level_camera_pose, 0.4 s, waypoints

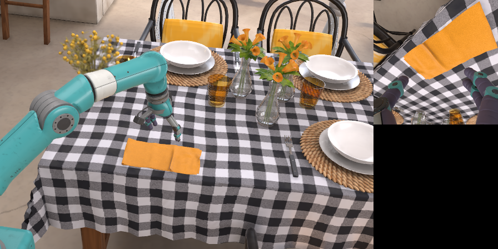R -8 742 965, 18 97 14, -77 5 64, 80, tips 0 -47 122, 10 47 123, -10 47 123. Camera 1628, 4 59 80, 100 -7 0
R498685491518597514423505564080t500500500i500500500m500500500

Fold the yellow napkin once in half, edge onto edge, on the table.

R494682490513599510418504557080t500501500
